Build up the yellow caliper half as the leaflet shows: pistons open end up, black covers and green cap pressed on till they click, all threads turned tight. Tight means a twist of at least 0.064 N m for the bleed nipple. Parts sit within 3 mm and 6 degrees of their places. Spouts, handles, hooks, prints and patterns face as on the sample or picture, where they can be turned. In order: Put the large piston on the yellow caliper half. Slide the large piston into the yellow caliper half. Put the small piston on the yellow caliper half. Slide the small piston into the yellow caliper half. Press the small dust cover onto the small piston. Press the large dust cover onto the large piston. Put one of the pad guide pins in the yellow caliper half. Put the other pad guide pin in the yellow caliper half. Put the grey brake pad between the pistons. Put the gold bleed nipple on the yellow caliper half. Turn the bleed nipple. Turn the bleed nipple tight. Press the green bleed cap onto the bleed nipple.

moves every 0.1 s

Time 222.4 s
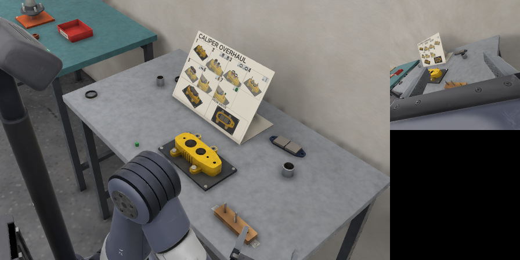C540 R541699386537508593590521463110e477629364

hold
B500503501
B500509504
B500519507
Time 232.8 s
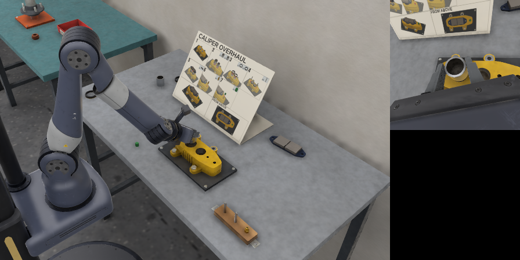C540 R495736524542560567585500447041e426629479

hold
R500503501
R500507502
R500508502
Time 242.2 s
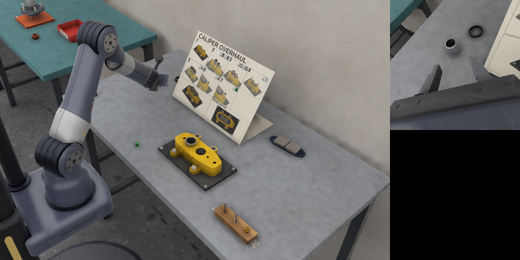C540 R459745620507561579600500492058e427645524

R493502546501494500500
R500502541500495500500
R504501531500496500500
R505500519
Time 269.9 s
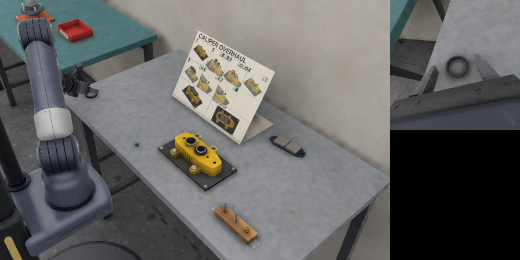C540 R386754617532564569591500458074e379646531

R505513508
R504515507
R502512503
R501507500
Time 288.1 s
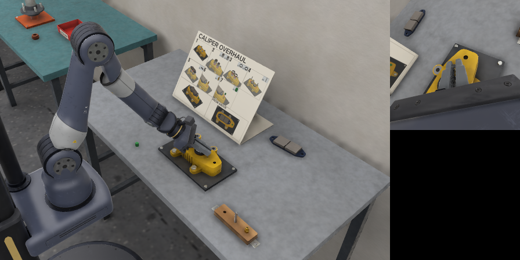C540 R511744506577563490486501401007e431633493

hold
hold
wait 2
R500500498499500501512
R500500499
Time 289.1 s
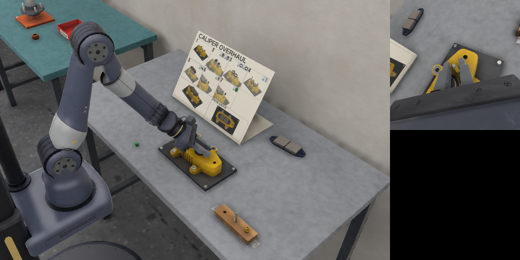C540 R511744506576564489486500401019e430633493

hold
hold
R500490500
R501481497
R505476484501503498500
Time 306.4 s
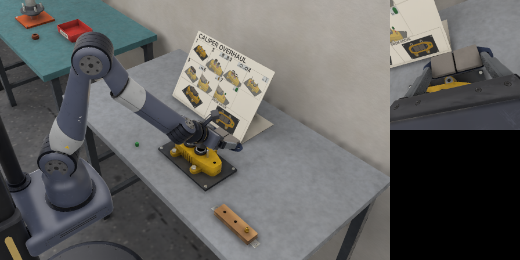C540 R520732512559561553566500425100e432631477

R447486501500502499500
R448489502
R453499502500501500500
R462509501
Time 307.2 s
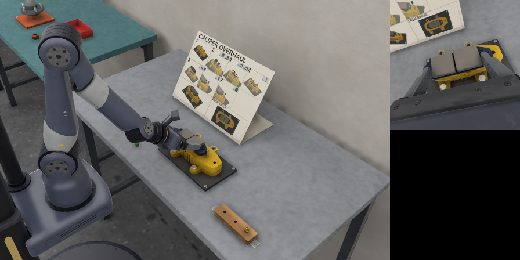C540 R493734513561561551564500424100e415626477

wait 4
R500499500
hold
hold
R500499500
hold
hold
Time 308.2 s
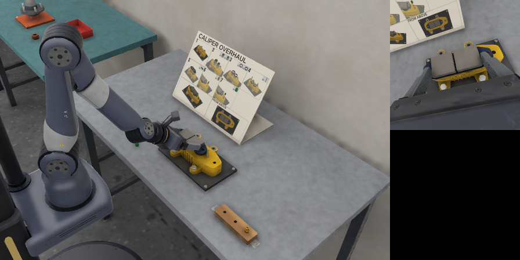C540 R493735513561561551565500424100e416626477

R505501505
R510503510
R511503511
R509502509
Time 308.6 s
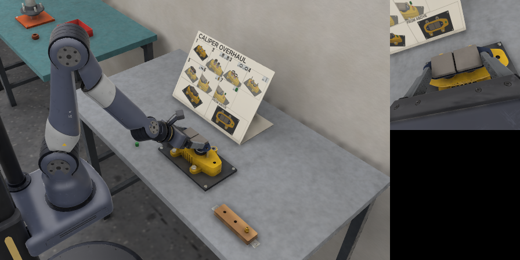C540 R496736516561561551565500424100e420627479

R505500505
hold
hold
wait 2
R500500499
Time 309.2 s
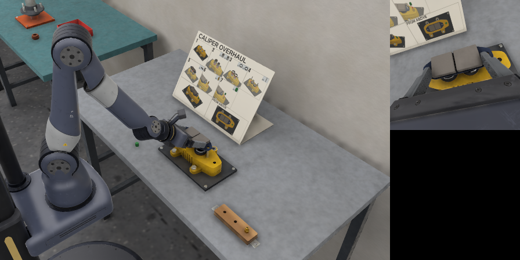C540 R497737518561561551565500424100e421628480

R500502499
R500503499
R499504499
R499504500
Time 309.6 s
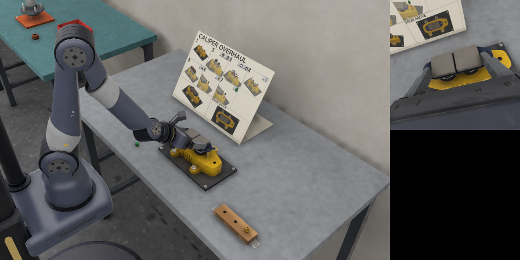C540 R497738517561560551565500424100e423628480

R499504500
R500504500
R500503499
R500503499
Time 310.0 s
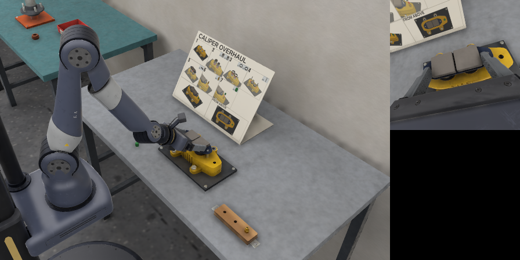C540 R497741518561560551565500424100e426629480

R499504499
R499504500
R499504500
R500504500
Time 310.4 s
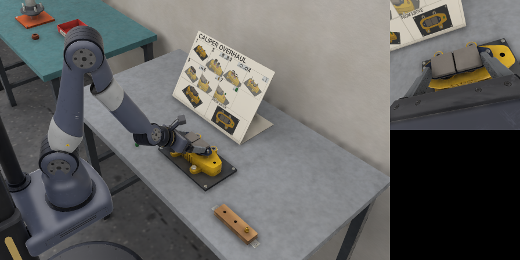C540 R497743518561560551565500424100e428630481

R500504499
R500499499
hold
hold
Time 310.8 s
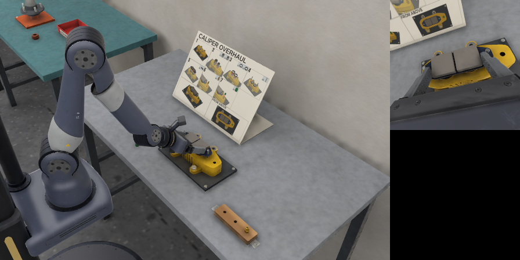C540 R497743518561560551565500424100e429630481

hold
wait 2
R500500500500500500510
R500500500500501500506
hold
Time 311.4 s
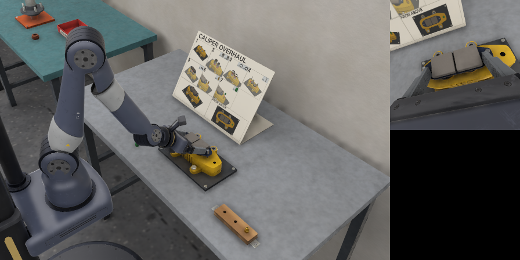C540 R497743518561560551564500423108e429630481

hold
hold
hold
R500489499
R501479497
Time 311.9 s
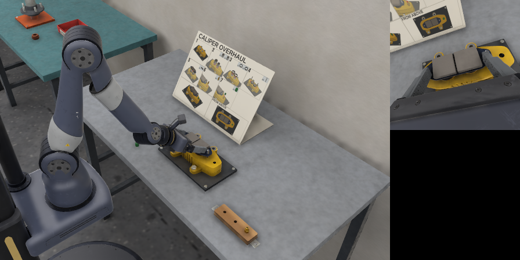C540 R498740517561560551564500423106e427630481

R505476489499498501500
R510482480497497503460
R514491473494496504460
R514500470492495505460
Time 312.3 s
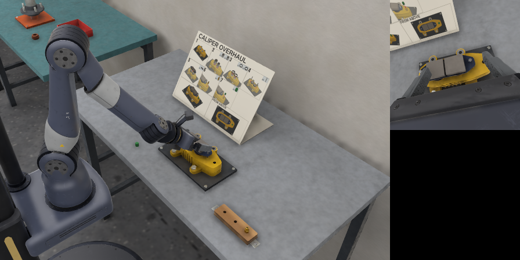C540 R502734508556566550568498426106e420627476

R516505465490494507500
R519508461488493508500
R520510456487493509500
R521511454486492509460
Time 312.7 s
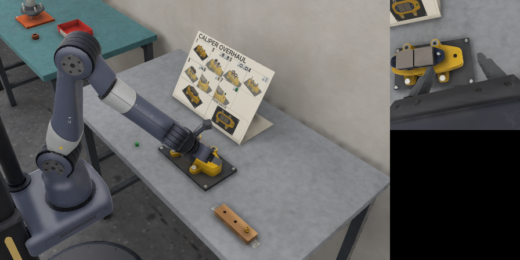C540 R510737491542580543575495434083e426629472

R520511454486492509460
R520510453486492510460
R521510452486492510462
R522510453486492509500
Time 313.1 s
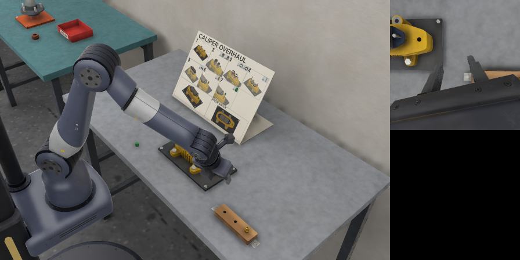C540 R520742470525592529583495445047e438635467

R521509454486492509500
R521508453486492509500
R521509453486492509500
R521509453487492509500
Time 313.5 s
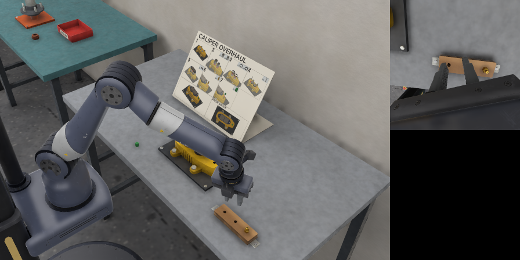C540 R529746450509599512590497456031e451644461

R520507456488493508500
R518506460490494506500
R514504471493496504500
R509503481
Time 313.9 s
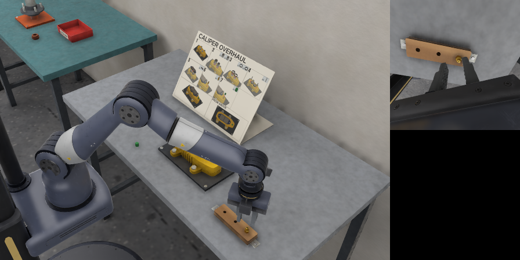C540 R535748435500600501593500463031e462654456

R504501491499499500500
hold
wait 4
R499499501
hold
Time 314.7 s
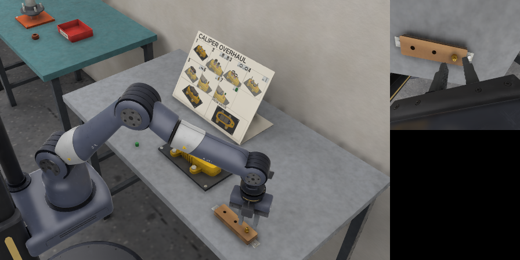C540 R537748433500600500593500464031e463656455

hold
hold
R499508501
R499518501500499500500
R499520501
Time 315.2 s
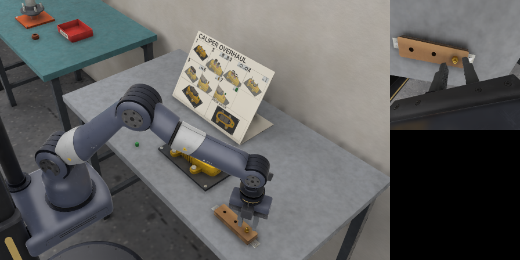C540 R537751433500600500593500464031e464657455

R499517501
R499509500
hold
R499499500
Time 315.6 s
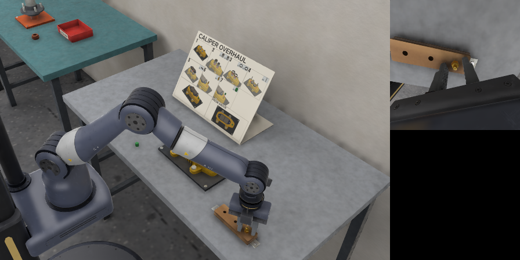C540 R536757433500600500594500465031e465659455

R499499501500500500469
hold
hold
hold
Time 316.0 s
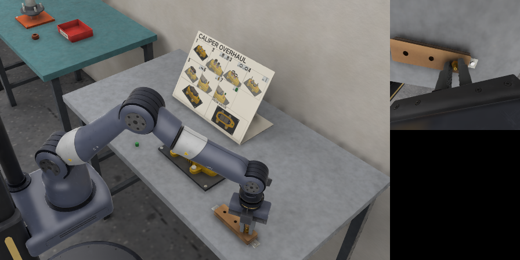C540 R536757434500600500594500465013e465659455

hold
hold
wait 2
R499488500
R499476502500496500500
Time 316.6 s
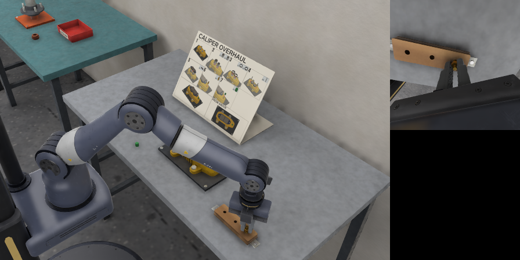C540 R536754434500600500594500466012e465658455

R495473512500481499500
R492478522500463499500
R491484525500453500500
R491490524500448500500
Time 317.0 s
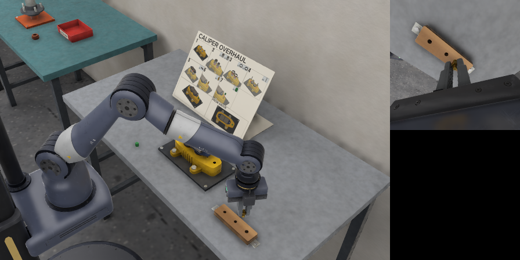C540 R534745442500600500598500521012e460651459

R491494524500448500500
R491495525500447500500
R492496524500447500500
R492497524500446500500
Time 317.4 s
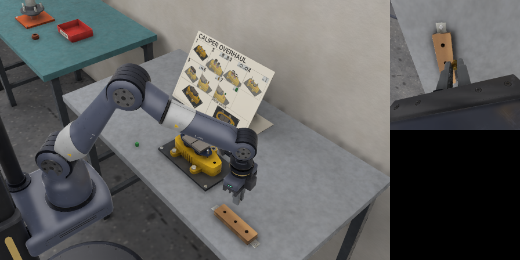C540 R530744453500600500553500584012e457647464

R491497525500447499500
R491497525500447499500
R491497525500446500500
R491497524500447500500
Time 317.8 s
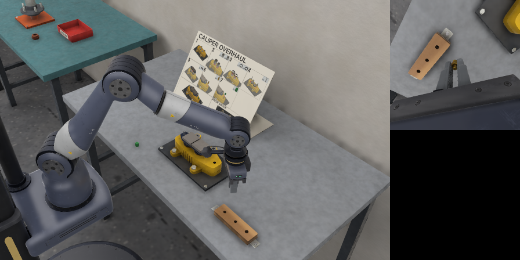C540 R527743464500600500477500597012e453644470

R491497524501447500500
R491496524501447500500
R491497523500447500500
R491497524500447499500
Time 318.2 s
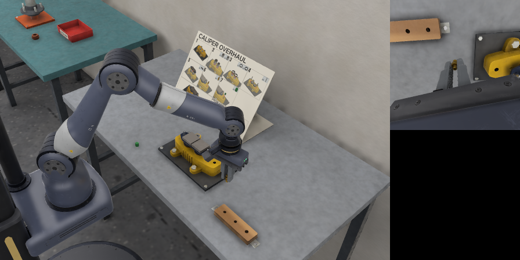C540 R523742474500600500414500551012e451642474

R491497524500446499500
R492497524500447499500
R492497525500446500500
R491497524500446500500
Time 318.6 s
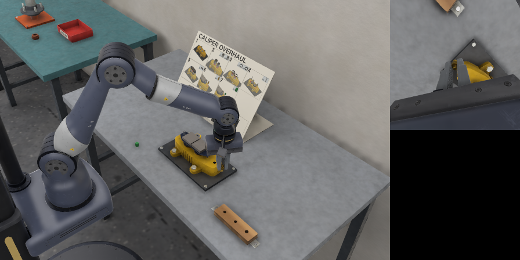C540 R520741485500600500403500475012e448640478

R491498523501447500500
R491498524501447499500
R491499525501450499500
R492501524500455500500
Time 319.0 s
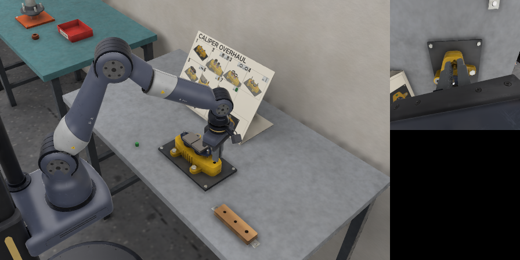C540 R517740495500600500447500415012e445639483

R494507517500471500500
R495511511500486500500
R497508505
hold
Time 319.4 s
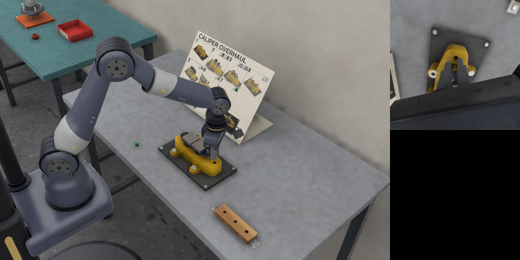C540 R515744500500600500465500406012e446639485

hold
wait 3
R500499498
hold
R499500499500499500500
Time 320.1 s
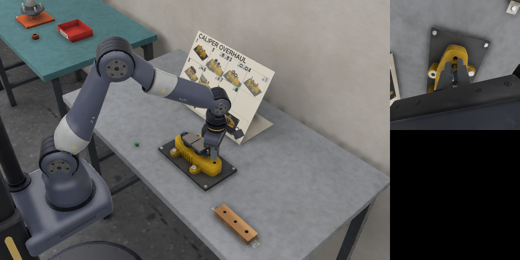C540 R515744499500600500465500406012e446639485

R499500500
hold
hold
R500501498
R500503498
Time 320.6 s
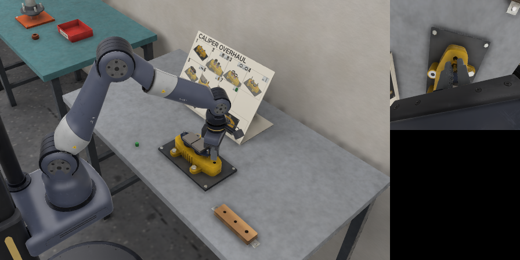C540 R515744499500600500466500406012e446640485

R500504498
R499504499
R499504499
R500504499
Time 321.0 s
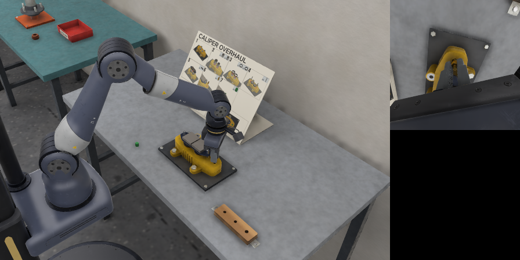C540 R515746499500600500466500406012e447640485

R500504500
R499504500
R499505499
R499504499
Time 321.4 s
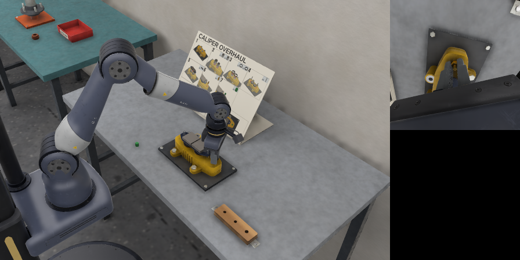C540 R515748499500600500466500406012e448641485

hold
R499499499
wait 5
R499499499500522500500
R499500499500544500500
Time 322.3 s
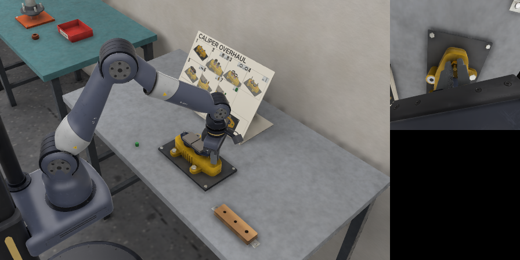C540 R515748499500600500462500407012e448641485

R499500499500552500500
R500500499500552501500
R500500499500553501500
R500500499500553500500
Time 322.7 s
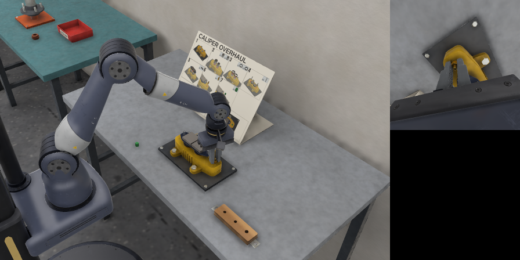C540 R515748499500600500405500468012e448641485

R500500499500554500500
R500500499500553501500
R500500499500552501500
R500500499500552501500
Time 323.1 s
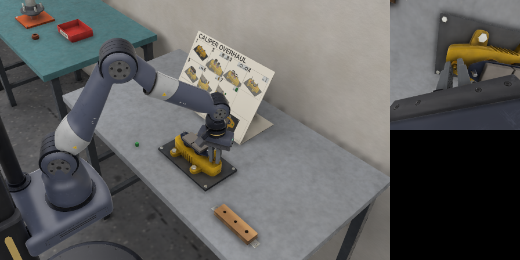C540 R515748499500600500407500537012e448641485

R500500499500553501500
R500500499500553501500
R500500499500552501500
R500500499500552501500
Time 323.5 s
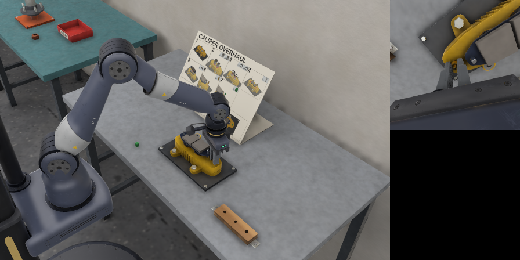C540 R515748499500600500460500592012e448641485

R500500499500554500500
R500500499499552500500
R500500499500553501500
R500500498500552501500
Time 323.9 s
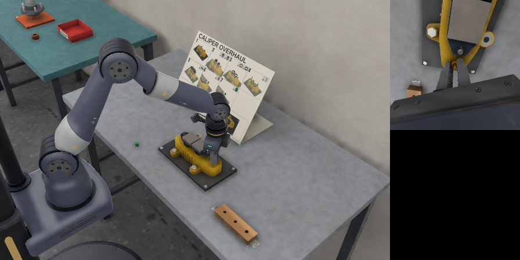C540 R515748499500600500545500589012e448641485

R500500498500553500500
R500500498499553500500
R500500498499553501500
R500500498500552500500
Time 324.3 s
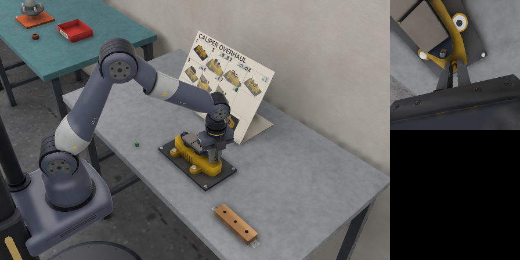C540 R515748499500600500592500540012e448641485

R500500498500553500500
R500500498500553501500
R500500498500553501500
R500500498499554501500
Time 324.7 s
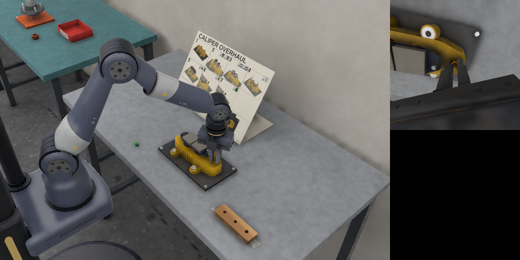C540 R515748499500600501589500454012e448641485

R500500498499552500500
R500500498500549500510
R500500498500531500509
hold
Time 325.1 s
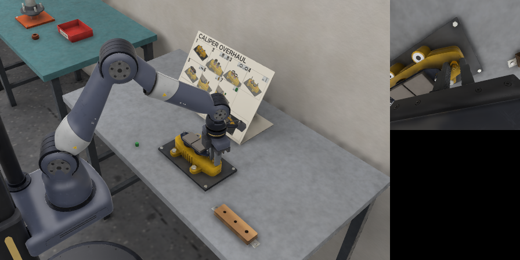C540 R516748498500600500542500409021e448641485

R499499500
R499499500500500500500
hold
hold
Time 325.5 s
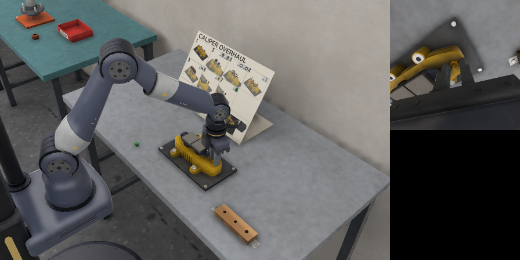C540 R515748499500600500541500409021e448641485

R499500500500478500500
R499500500500455500500
R500499500500447500500
R500499500500446499500
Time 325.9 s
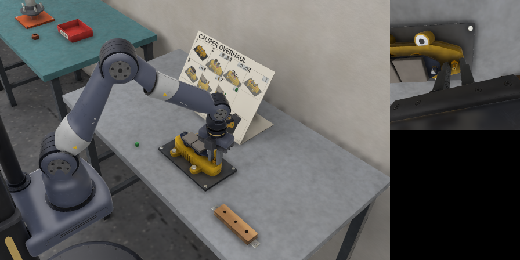C540 R516748499500600500586500450021e448641485

R499500500500445499500
R499500500500446499500
R500499500500446500500
R500499499500446500500
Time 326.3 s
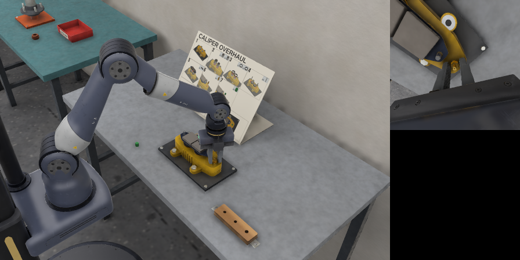C540 R516748499500600500596500528021e448641485

R499500499500446500500
R499500500500446500500
R499499500501446499500
R500499500501446499500
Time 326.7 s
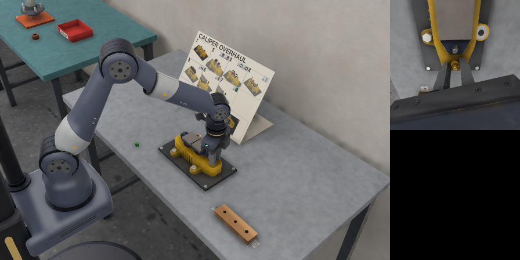C540 R515748499500600500546500589021e448641485

R500499499500446500500
R500500500500446500500
R499500500500445499500
R499500500500446499500
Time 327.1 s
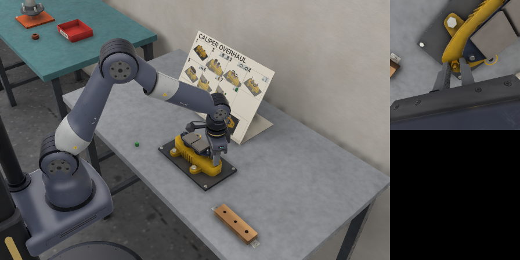C540 R515748499500600500468500595021e448641485

R499499500500447500500
R500499500500446500500
R500499499500445499500
R499500499500445499500
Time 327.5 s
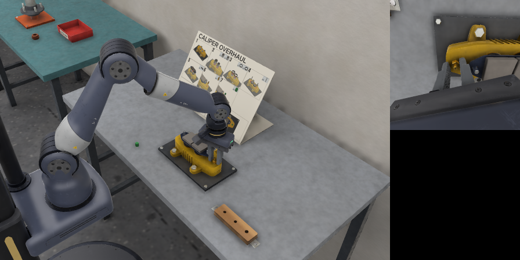C540 R516748499500600500409500542021e448641485

R499500500500445499500
R500499500500447500500
R500499500500446500500
R499500500500446499500
